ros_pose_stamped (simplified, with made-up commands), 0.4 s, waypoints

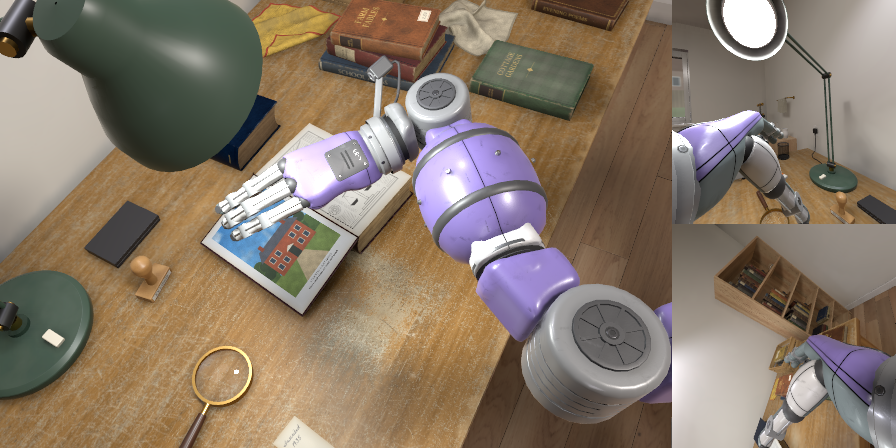R 480 98 1132, 39 92 -4, 90 -39 -21, 96, tips 15 -12 123, 21 106 124, 4 106 125, -13 107 122. L 445 733 1013, 25 72 -65, 53 -66 -53, 96, tips 15 12 123, 21 -106 124, 4 -106 125, -13 -107 122. Camera 24 703 1524, 57 -7 -82, -26 -96 -10
right_pose: {position: {x: 0.4804, y: 0.0977, z: 1.1325}, orientation: {x: -0.640, y: -0.330, z: -0.534, w: 0.442}}
right_gripper: {position: 0.0960}
right_thumb: {thumb_x: 0.0149, thumb_y: -0.0120, thumb_z: 0.1231}
right_index: {index_x: 0.0211, index_y: 0.1056, index_z: 0.1242}
right_middle: {middle_x: 0.0039, middle_y: 0.1063, middle_z: 0.1253}
right_ring: {ring_x: -0.0126, ring_y: 0.1067, ring_z: 0.1216}
left_pose: {position: {x: 0.4449, y: 0.7329, z: 1.0134}, orientation: {x: -0.884, y: -0.208, z: -0.223, w: 0.354}}
left_gripper: {position: 0.0960}
left_thumb: {thumb_x: 0.0149, thumb_y: 0.0125, thumb_z: 0.1229}
left_index: {index_x: 0.0211, index_y: -0.1057, index_z: 0.1242}
left_middle: {middle_x: 0.0040, middle_y: -0.1063, middle_z: 0.1253}
left_ring: {ring_x: -0.0125, ring_y: -0.1069, ring_z: 0.1216}

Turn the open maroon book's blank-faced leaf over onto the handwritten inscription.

finished: true
